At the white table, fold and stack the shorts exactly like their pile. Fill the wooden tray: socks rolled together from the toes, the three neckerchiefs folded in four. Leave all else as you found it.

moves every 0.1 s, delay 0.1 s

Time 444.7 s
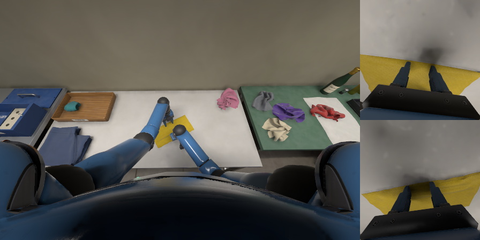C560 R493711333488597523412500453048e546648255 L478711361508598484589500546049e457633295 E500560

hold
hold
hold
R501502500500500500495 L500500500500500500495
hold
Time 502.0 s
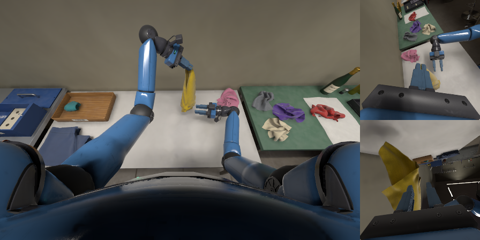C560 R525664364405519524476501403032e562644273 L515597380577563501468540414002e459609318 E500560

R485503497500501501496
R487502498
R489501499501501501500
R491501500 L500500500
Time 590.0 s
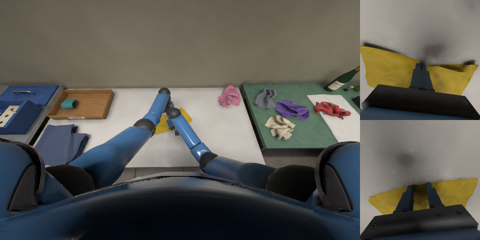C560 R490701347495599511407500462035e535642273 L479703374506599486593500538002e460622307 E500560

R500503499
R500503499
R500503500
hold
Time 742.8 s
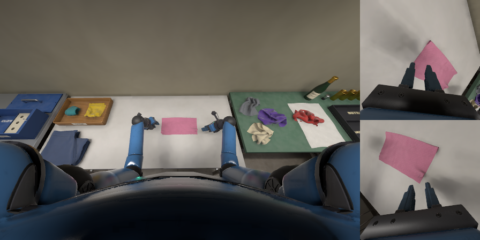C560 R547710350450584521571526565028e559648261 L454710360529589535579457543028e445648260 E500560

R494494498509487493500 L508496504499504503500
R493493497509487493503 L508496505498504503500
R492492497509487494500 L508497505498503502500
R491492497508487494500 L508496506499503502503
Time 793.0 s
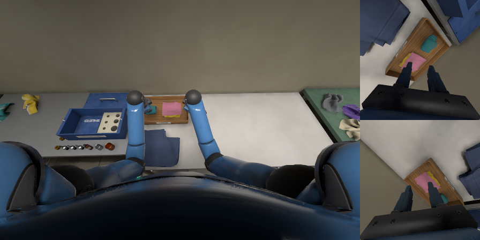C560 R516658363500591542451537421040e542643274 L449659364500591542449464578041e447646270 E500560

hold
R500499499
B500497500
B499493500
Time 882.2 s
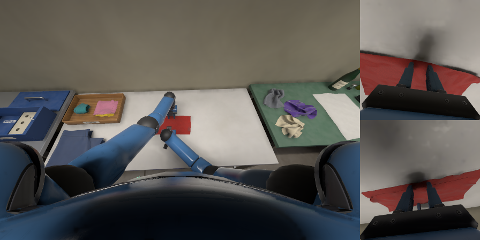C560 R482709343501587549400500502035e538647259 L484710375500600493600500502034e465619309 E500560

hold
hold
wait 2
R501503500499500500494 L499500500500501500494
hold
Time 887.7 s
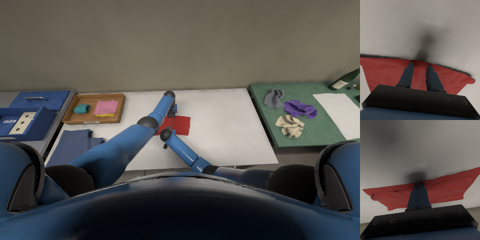C560 R482709343501587549400500502002e538647259 L483709376500600493600500501034e464619309 E500560

L500505501
L500504500
L500503500
L500502500
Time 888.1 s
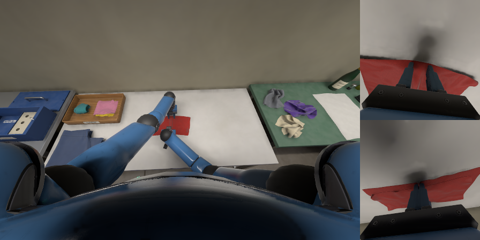C560 R482709343501587549400500502002e538647259 L483711376500600493600500501034e465617311 E500560

hold
hold
L500502500499500500493
hold
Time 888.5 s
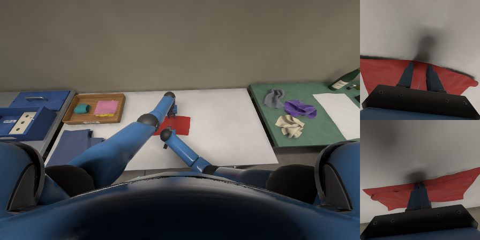C560 R482709343501587549400500502002e538647260 L483711376500600493600500501034e465616312 E500560

L499502500500500500500
L499502500500500500504
hold
hold
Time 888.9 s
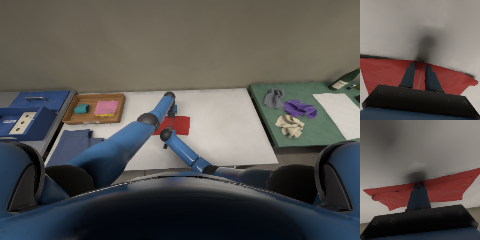C560 R482709343501587549400500502002e538647260 L483711376500600493600500501027e465616312 E500560

hold
L500502499500500500494
hold
hold
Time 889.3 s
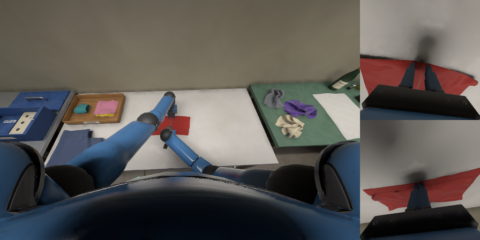C560 R482709343501587549400500502002e538647259 L483711376500600493600500501028e465616311 E500560

hold
hold
hold
L500502500499500500494
hold
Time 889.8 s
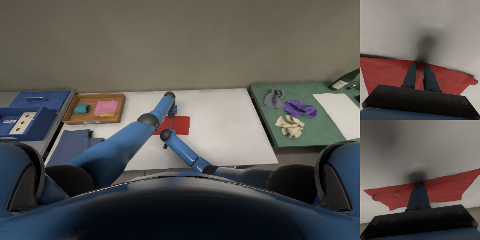C560 R482709343501587549400500502002e538647259 L483711376500600493600500501017e465615312 E500560

L499502499500500500500
hold
hold
hold
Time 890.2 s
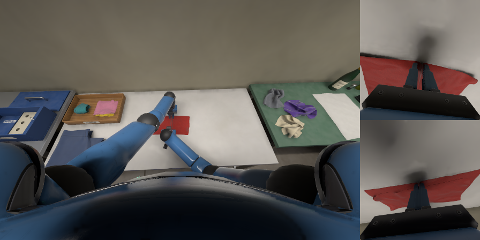C560 R482709343501587549400500502002e538647259 L483711376500600493600500501016e465616311 E500560

L500502499499500500494
hold
hold
L499502499500500500500
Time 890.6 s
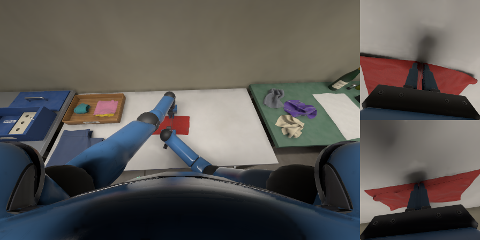C560 R482709343501587549400500502002e538647259 L483711376500600493600500501014e465615312 E500560

hold
hold
hold
L500502499500500500497
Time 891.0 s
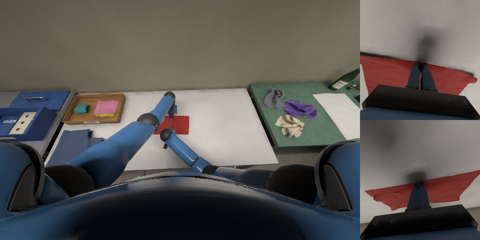C560 R482709343501587549400500502002e538647259 L483711376500600493600500501010e465616311 E500560

hold
hold
L499502499499500500500
L499502499499500500495
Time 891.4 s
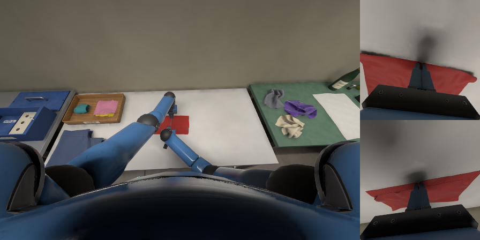C560 R482709343501587549400500502002e538647259 L483711376500600494600500501005e465617311 E500560

hold
hold
hold
L500502500
hold
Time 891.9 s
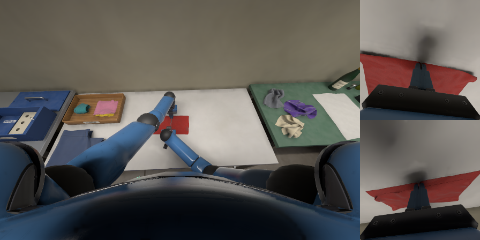C560 R482709343501587549400500502002e538647259 L483711376500600493600500501003e465616311 E500560

hold
hold
R501501500499498500500 L499500500500498500500
R501499500499496499500 L498498500500496499500
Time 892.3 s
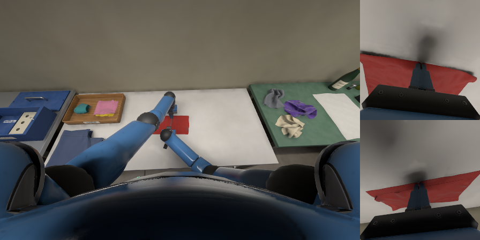C560 R482709343500587549400500501002e538647259 L483710376500600493600500502003e465616311 E500560

R502494501500496499500 L496494501500495499500
R502489501500496499500 L496489501500496499500
R502487501500495499500 L496487500500496499500
R503487501500495499500 L495486501500496499500
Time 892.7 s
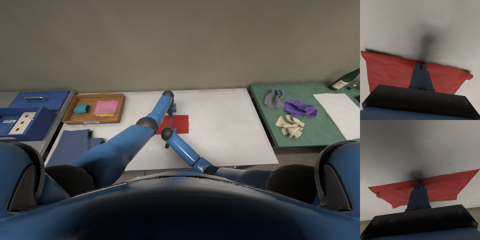C561 R483705343498588548400502494002e540647258 L482707376502600493600498509003e462621307 E500560

R503488502500496499500 L495488501500496499500
R502489502500496499500 L496489501500495499500
R501492502500496499500 L496492501500495500500
R501494501500496499500 L497494501500496500500
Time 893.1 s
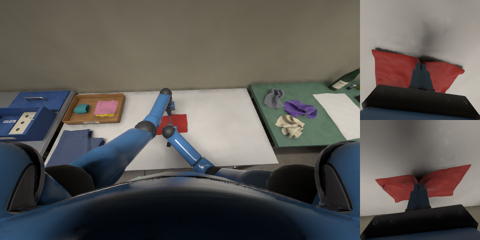C561 R484701344497588548401503487002e540647258 L480702377504600494599497516003e460624305 E500560

R501497500500497499500
hold
R500500500
hold
L500499500500499499500
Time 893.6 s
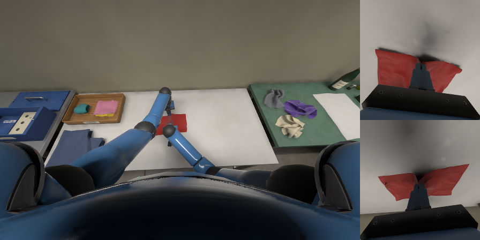C560 R484700344496588548401504485002e541647258 L479701377504600494598497518003e460624305 E500560

R501497500501497499500 L499497500500497498500
R501494501501494497500 L497494500501494497500
R502491501501493496500 L496491500501493496500
R503487502501493496500 L495488501501493496500
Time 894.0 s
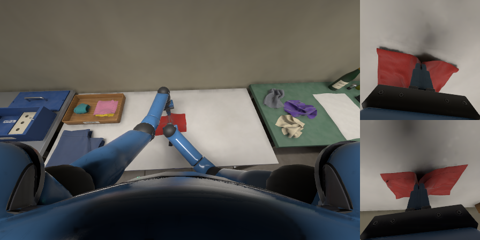C561 R484698345496587549403508478002e541647257 L478699377509600495597493525003e458626303 E500560

R503486503501493496500 L494486501501493496500
R503486503501493496500 L494486500501493496500
R503486503502493496500 L494486500501493496500
R504486503502492495500 L494486500502492495500
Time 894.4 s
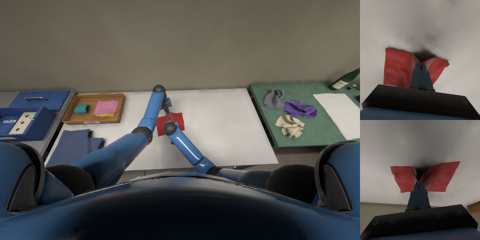C561 R486692346496587550406513469002e541647257 L476693377514599498593487534003e456629300 E500560

R504485503503492494500 L494485500502491495500
R503485504503492495500 L494485499502491495500
R503485504503491495500 L494484500503492495500
R504484504503491494500 L494485499503492495500
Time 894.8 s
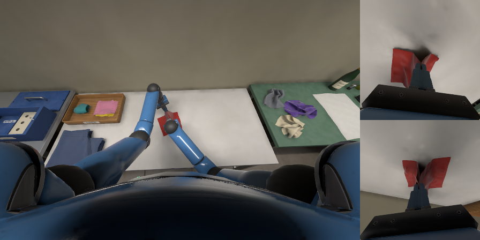C560 R487685348496585553413523457002e542648257 L473686377522597505586478546003e452633295 E500560

R504484504503492494500 L495485499503491494500
R503485504503492495500 L495485499502491494500
R503485504503491495500 L495485500502492495500
R503486504502491495500 L495486499503491495500
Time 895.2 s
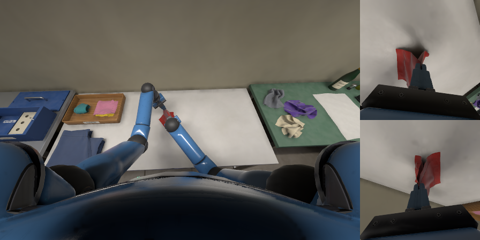C560 R489678349495583556421532447002e542648257 L471679377529595512577469556003e449636291 E500560

R503487505502491496500 L495486499503490496500
R503486506503491498500 L495487499503490498500
R503486506503490499500 L495487499503490499500
R504486506503489499500 L495486499503490499500
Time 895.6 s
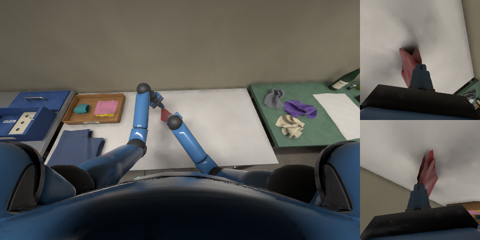C561 R490672352490581558431537437002e543648258 L469673377531593521566463565003e448638287 E500560

R504486507503490498500 L495486498502490498500
R504486507503490498500 L494486498502490498500
R504486508503490499500 L494486498503490499500
R504486509503490499500 L494486497503490499500
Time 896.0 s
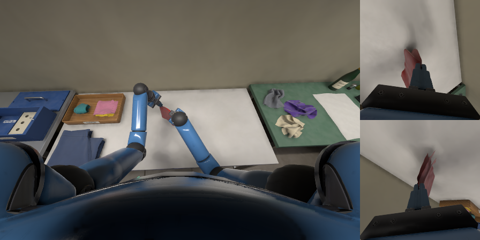C561 R492666355483578560443541429002e544648258 L466667376529591529555459573003e447640283 E500560

R504486510503490498500 L495486497503490499500
R504485510503490498500 L495486496503490498500
R503485510503490499500 L495486496503490498500
R503487510503490499500 L495487496502490499500
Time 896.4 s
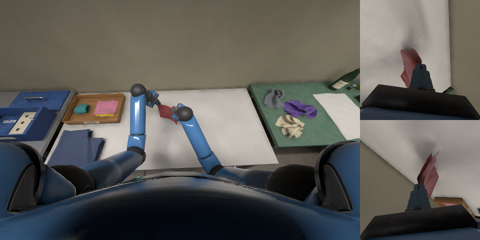C560 R493660360475576560455546423002e544647261 L464661374526589538542454578003e447642280 E500560

R502488510503490499500 L496487496502490499500
R502487510503490498500 L497487496503490499500
R502487510503490498500 L497488496503489499500
R501489509503490499500 L498489495503489498500
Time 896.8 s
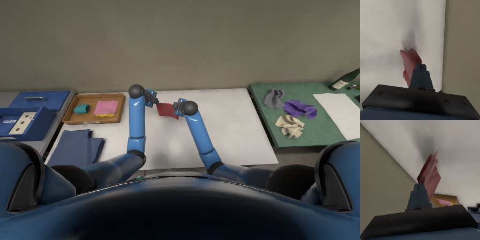C561 R494655364468574559469550419002e544646265 L462655373521587545528451582003e448643276 E500560

R501490509503490499500 L498490496503490498500
R501491508503489499500 L498491497503490499500
R500492507503489499500 L498492497503490499500
R500493507503490498500 L499493497503490499500
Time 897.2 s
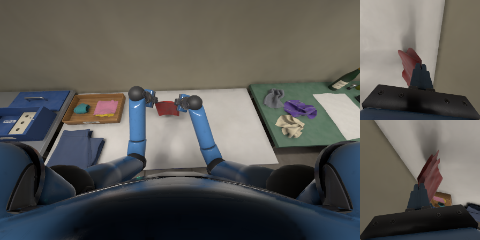C560 R494651368460572556483554418002e544645269 L461651371515584552514446583003e448644273 E500560

R500493505503490498500 L500494498502490499500
R500495503502490499500 L499495498502490499500
R500497503502490499500 L499497498503489498500
R500497502503491499500 L500498499503490498500
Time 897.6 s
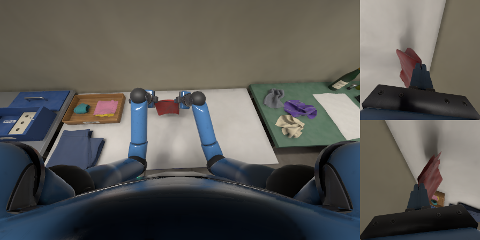C561 R494649369454571553495557418002e544644271 L461649370510582556502443582003e449645271 E500560

R501498500502494499500 L500499500502494499500
hold
R500500500
hold
hold
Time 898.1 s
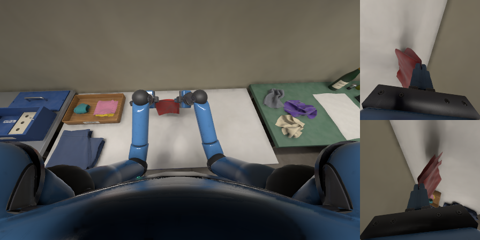C561 R494648370451571551501559419002e545644273 L461649370506581559495441581003e450646269 E500560

hold
hold
L500499499
hold
hold
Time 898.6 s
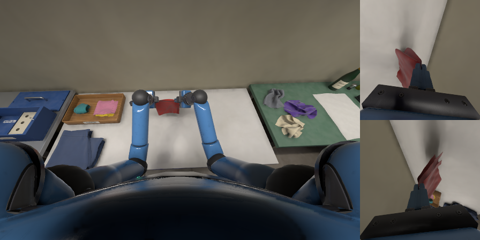C561 R494648370451571551501559419002e545644273 L461649370506581559495442581003e450646269 E500560

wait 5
B500501500
B500505500
B500511501
B499517501
L497500500500500500500 B499523501
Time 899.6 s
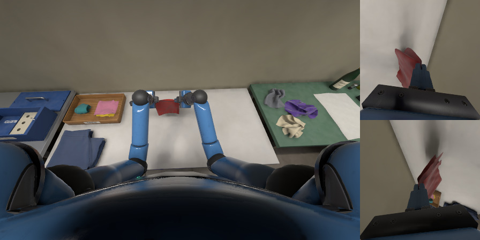C561 R494648370451571551501559419002e542644273 L460649370506581559496442581003e447646269 E500560

B499528501
B499534501
B499539501
B499543501
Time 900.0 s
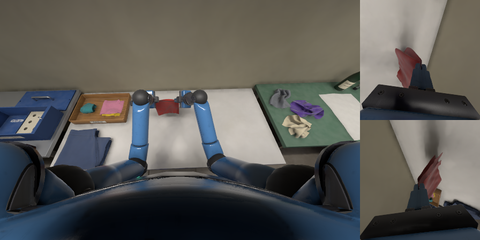C560 R494648370451571551501559419002e545644273 L461649370506581559496442581003e449646269 E500560

B498546501
B498551501
B498554502
B498557502
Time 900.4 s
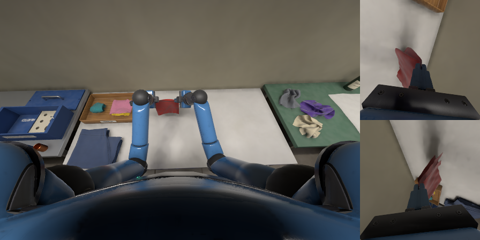C561 R494648370451571551501559419002e541644273 L461649370506581559496442581003e446646269 E500560

B498559502
B498560502
B497561502
B497561502
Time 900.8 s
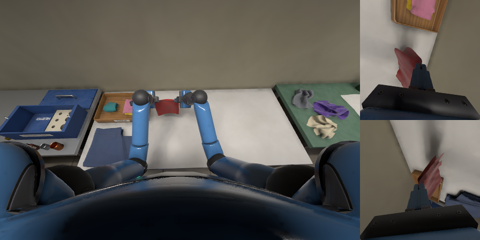C561 R494648370451571551501559419002e542644273 L461649370506581559496442581003e446646269 E500560

B498560502
B498559502
B498557501
B498555501
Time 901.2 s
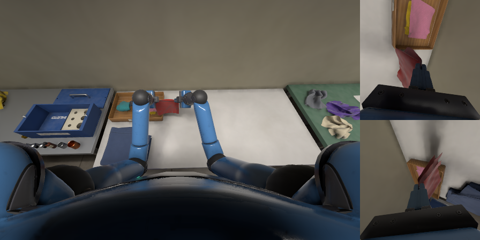C560 R494648370451571551501559419002e542644273 L461649370506581559496442581003e447646269 E500560

B498552502
B498549502
B499544501
B499540501
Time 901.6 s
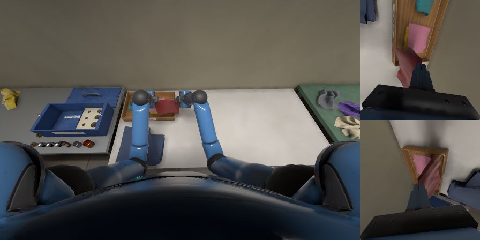C560 R495648370451571551501559419002e543644273 L461649370506581559495442581003e448646269 E500560

B499535501
B499530501
B499524501
B499518501
